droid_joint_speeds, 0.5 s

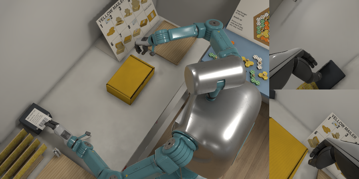R joints 68 50 -65 110 44 -74 57, 550 -224 926, 0 3 -100, 100 1 0, 6, tips 15 36 124, 21 57 125, 4 58 125. L joints 43 46 -56 67 -84 -35 147, 682 395 883, 86 5 -50, -50 -3 -87, 28, tips 16 -26 124, 21 -68 125, 4 -69 125. Torso joints 289. Base. Camera 21 632 2365, 26 -39 -88, -82 -57 1

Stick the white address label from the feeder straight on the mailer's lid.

[0.00, 0.00, 0.00, 0.00, 0.00, 0.00, 0.00, 0.93, 0.000, 0.000, 0.000, 0.000, 0.000, 0.000, 0.000, 0.000, 0.000, 0.22, -0.20, -0.11, -0.45, -0.27, 0.05, 0.34, 0.83, 0.000, -0.011, 0.000, 0.000, 0.012, 0.001, 0.000, 0.008, 0.000, 0.000, 0.000, 0.000, 0.000]
